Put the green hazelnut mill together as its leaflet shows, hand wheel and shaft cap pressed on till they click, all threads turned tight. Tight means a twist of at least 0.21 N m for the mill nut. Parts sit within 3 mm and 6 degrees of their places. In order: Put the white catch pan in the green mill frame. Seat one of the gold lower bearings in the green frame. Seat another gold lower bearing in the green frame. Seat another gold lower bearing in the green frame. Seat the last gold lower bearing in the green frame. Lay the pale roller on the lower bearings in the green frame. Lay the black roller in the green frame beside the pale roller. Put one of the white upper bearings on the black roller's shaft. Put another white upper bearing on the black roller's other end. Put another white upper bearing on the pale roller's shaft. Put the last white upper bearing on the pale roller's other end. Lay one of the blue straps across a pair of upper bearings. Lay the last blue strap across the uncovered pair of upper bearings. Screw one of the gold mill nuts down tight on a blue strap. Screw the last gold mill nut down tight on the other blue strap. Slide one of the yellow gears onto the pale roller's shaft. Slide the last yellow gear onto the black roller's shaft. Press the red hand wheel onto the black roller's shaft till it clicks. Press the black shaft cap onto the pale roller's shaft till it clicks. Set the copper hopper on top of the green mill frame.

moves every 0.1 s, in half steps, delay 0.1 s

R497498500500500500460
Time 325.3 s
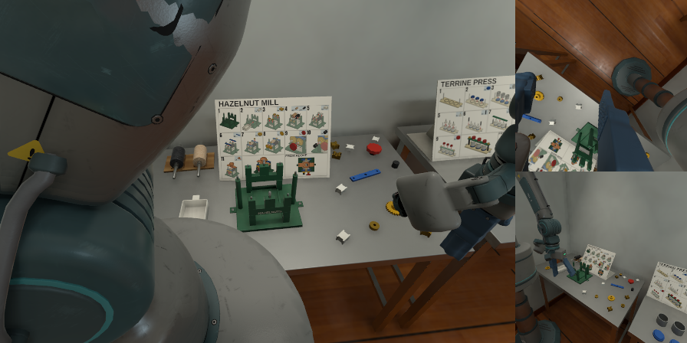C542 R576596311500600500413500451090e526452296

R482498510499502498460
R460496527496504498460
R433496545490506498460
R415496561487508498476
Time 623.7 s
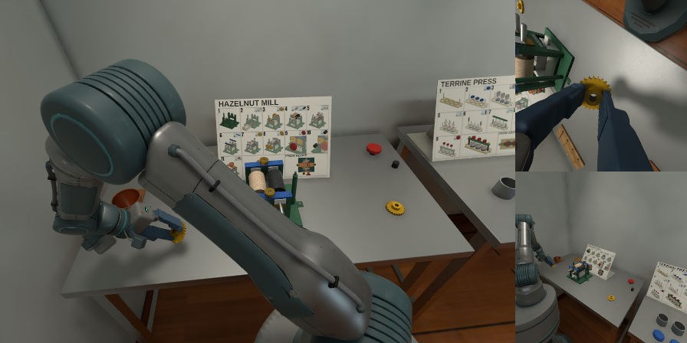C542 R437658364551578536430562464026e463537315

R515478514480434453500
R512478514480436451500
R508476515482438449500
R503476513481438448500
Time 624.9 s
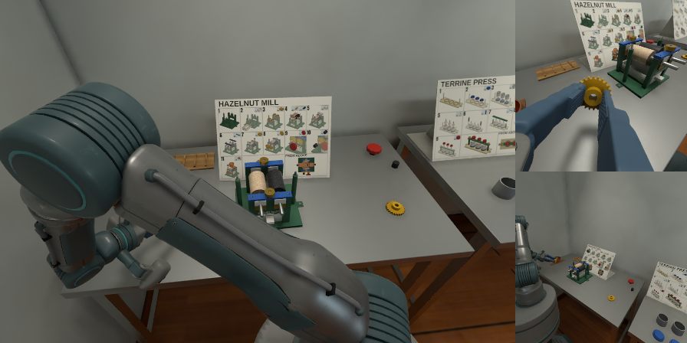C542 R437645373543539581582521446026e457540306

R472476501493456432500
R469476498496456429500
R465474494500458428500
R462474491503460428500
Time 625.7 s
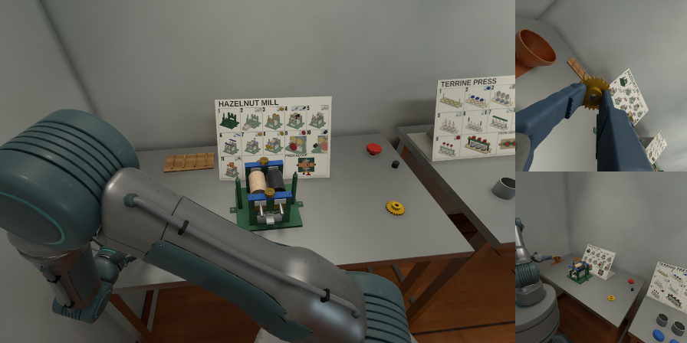C542 R421636371509509599565424501026e452544298

R459478478514472437500
R469482482512478453500
R482488489508486469500
hold
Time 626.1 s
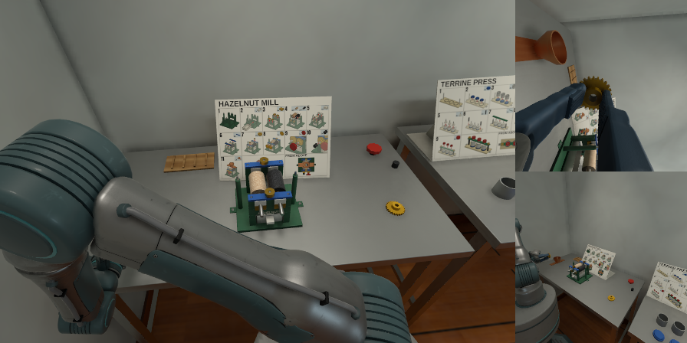C542 R413632367493500600531405503026e452544296

R500496497500498497500
hold
hold
hold
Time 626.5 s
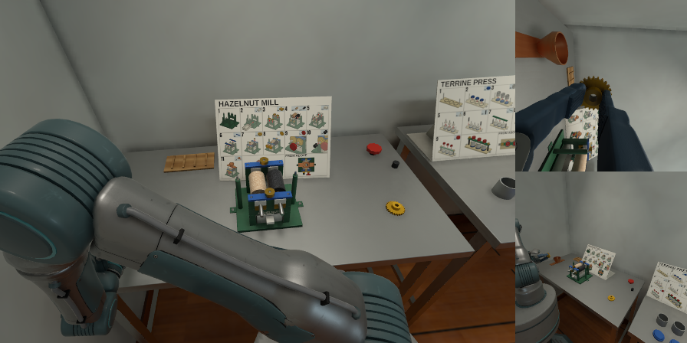C542 R412632366490500599525403502026e452544296

hold
B499495500
B498485500
B497474501
B496463501
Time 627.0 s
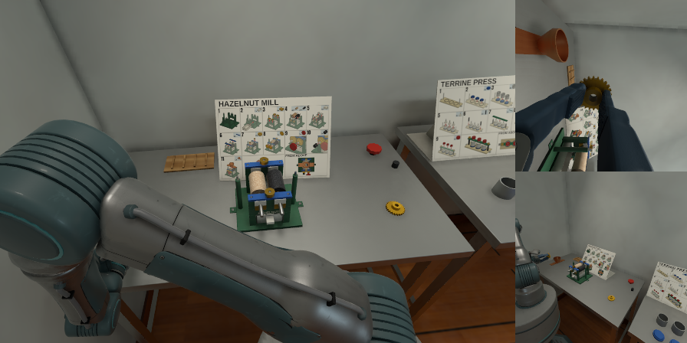C542 R417632366490500600525403502026e458544296

B494454501
B493446500
B493440501
B492434501
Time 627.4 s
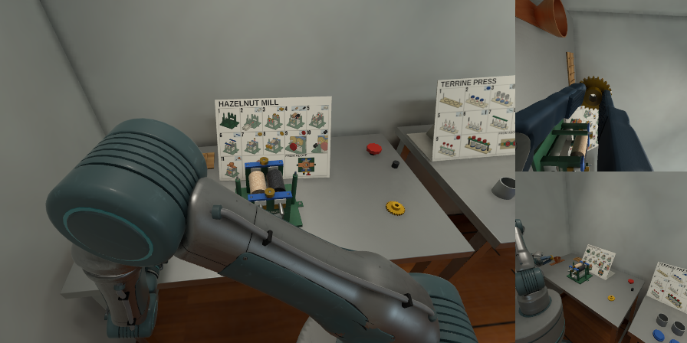C542 R436632365490500599525403502026e473544295

B492431501
B491430501
B492431501
B492433501
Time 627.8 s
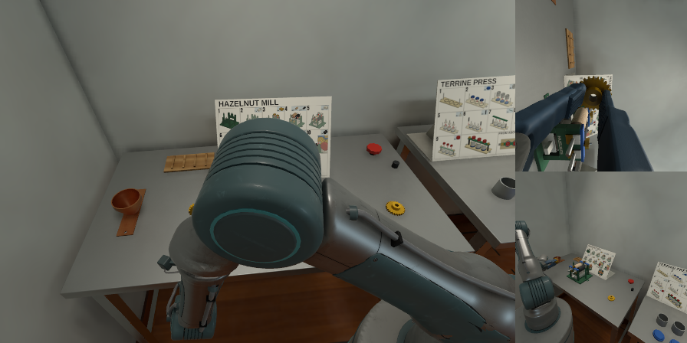C542 R468632364489500599525403502026e508544294

B492438501
B493444501
B494451501
B495459501
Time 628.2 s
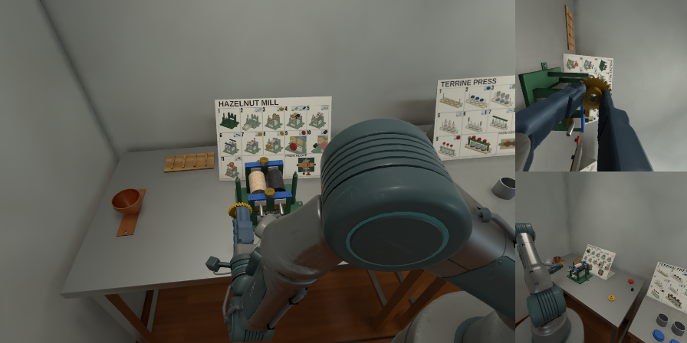C542 R490632364489500599525403502026e527544294

B496469500
B498480500
B499491500
hold
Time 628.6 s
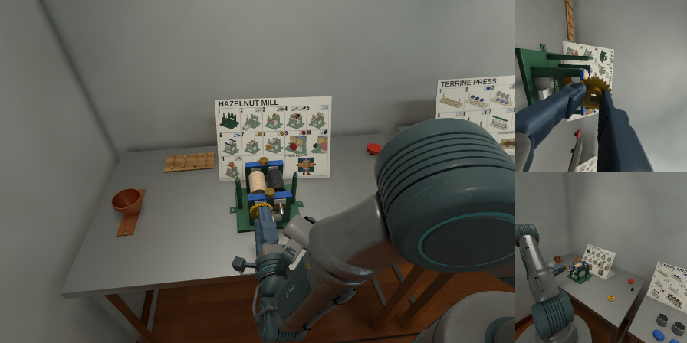C542 R501632363489500599525403503026e541544294

hold
hold
hold
R506520498
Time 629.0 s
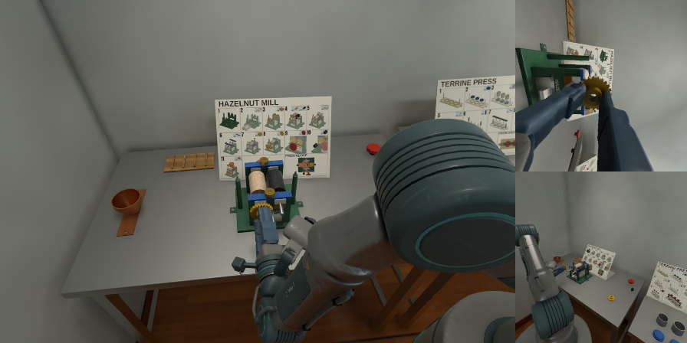C542 R501632363489500599525403502026e541544293

R503544497
R503560500501502502500
R505560506
R505544514
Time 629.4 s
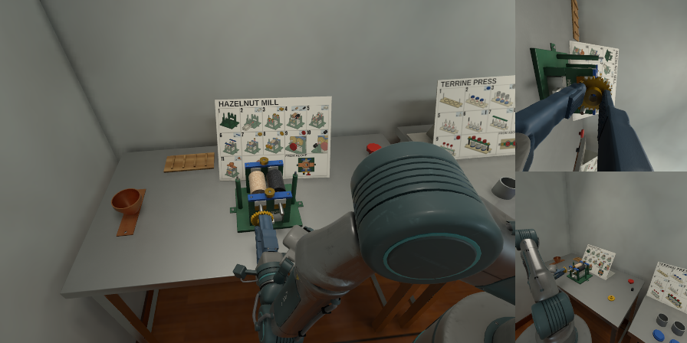C542 R501642364490499600526403502026e537551294

R503522521
R500506516
hold
R502496499
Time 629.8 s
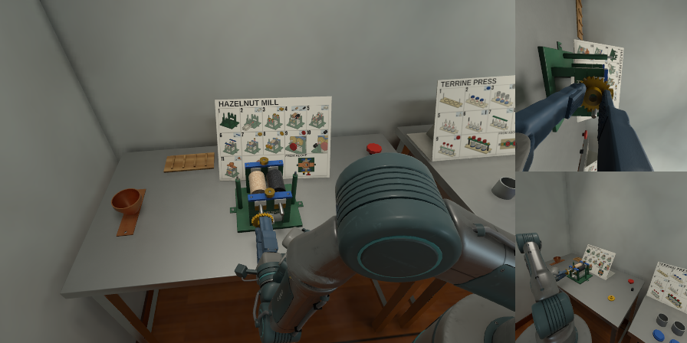C542 R501647367490499600526403502026e534557297

hold
hold
hold
R503496497
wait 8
R502498506502502493500
R502498514502504487500
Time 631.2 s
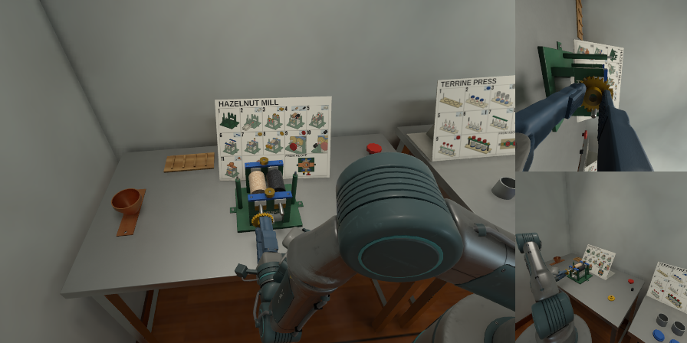C542 R501647367490499600525403502026e534557298

R502498514502502490500
R501496510
R501496507
R501496510
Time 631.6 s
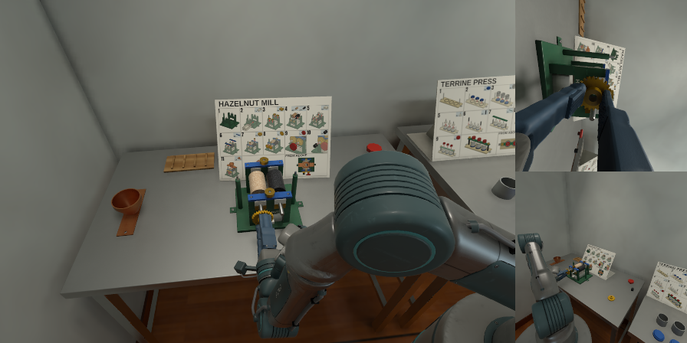C542 R501647370491499600519402501026e534557299

hold
hold
hold
R502496511
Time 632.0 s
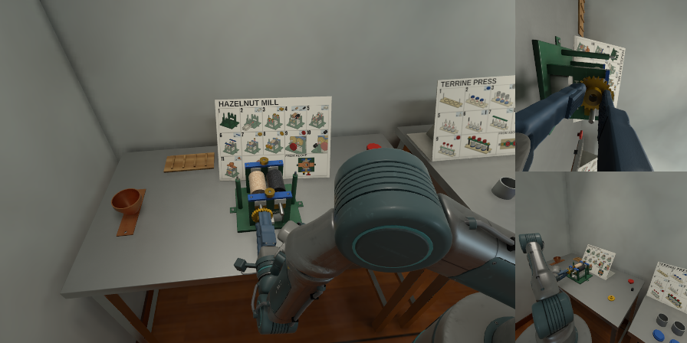C542 R501647372491499600520402501026e534557300

R500498524
R500498530
R500498527
R500496521
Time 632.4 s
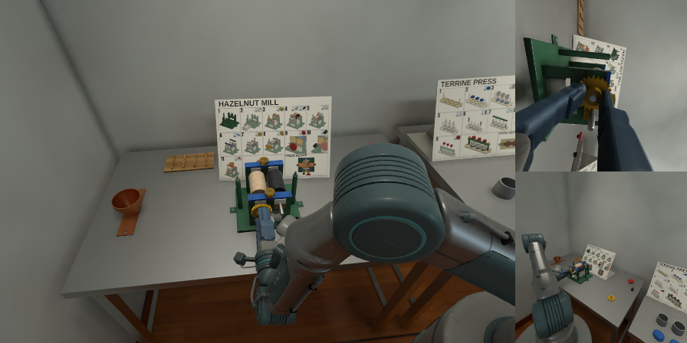C542 R501647376491499600520402500026e535558303

R500496516
R502496511
R502498509
hold
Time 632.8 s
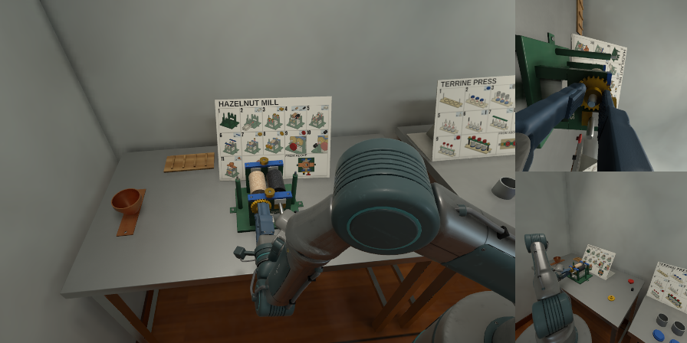C542 R500647380491499600520402501026e536558306

hold
R503498503500500500510
hold
hold
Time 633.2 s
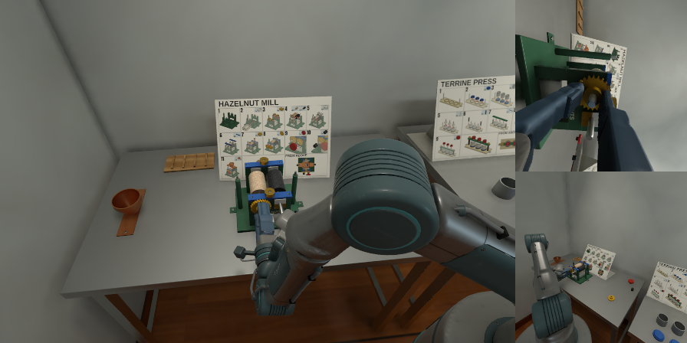C542 R500647380491498600520402500036e535558307

hold
R503496500
R503492497
hold
R503492497
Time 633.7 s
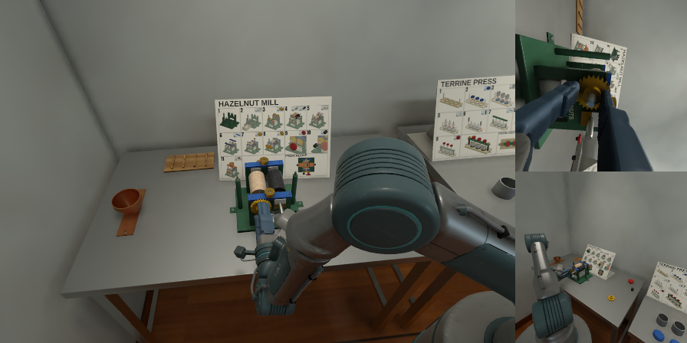C542 R500646380491499600519402500036e536558306

hold
hold
hold
R505498466
R508494437
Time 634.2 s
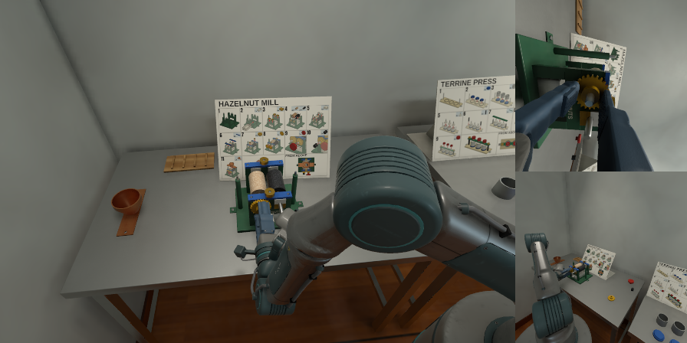C542 R501646380491499600520402500036e536557305

R513480424500504503500
R525464441498508510500
R546444483497518524500
R566428524495526537500
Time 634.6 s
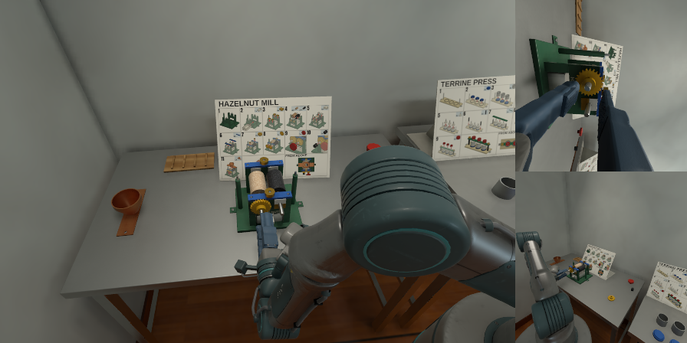C542 R503643367493499600522403501036e536553297

R579420548492532542500
R579420548491534545500
R581426543493536546500
R584438541495538549500
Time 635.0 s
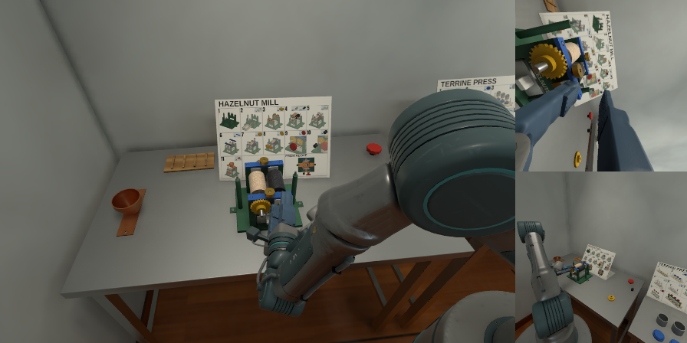C542 R518628375513506599549413499036e547538300

R591456540499542554500
R597476535502546557500
R601496531506552558500
R605510525509556562500
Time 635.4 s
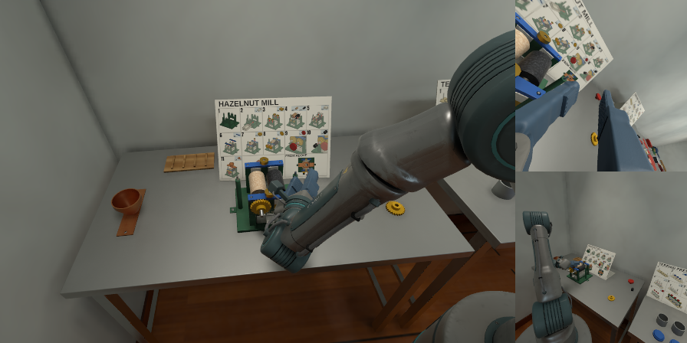C542 R536619383537518591575437482036e560528306

R602516519514558562500
R597518513517558559500
R590520506519560558500
R585520500522562555500
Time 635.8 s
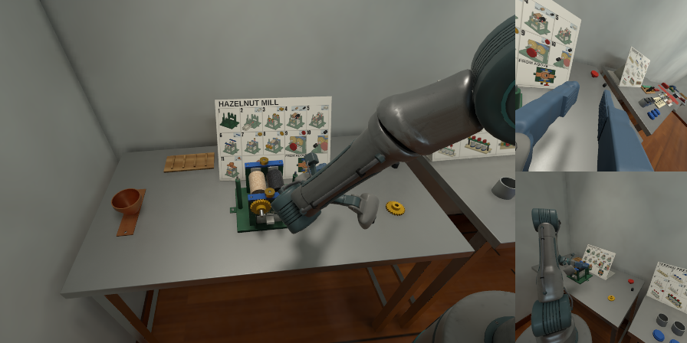C542 R557622388560532573580476445036e567525313

R581522495525562553500
R574522493528564550500
R567520492531566547500
R562520491531566545500
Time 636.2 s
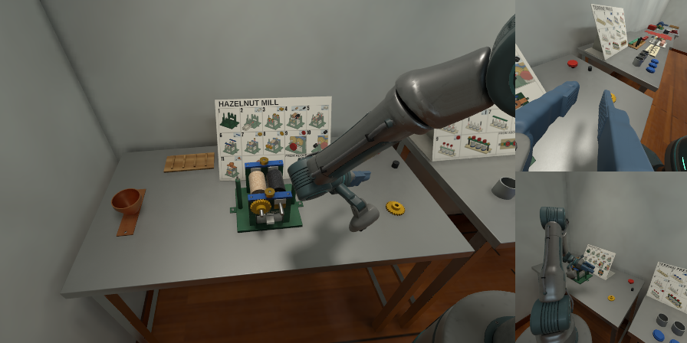C542 R575628388573550547543520412036e576522321

R557522490533566540500
R553522488534568539500
R548520487535570536500
R542518487535570533500
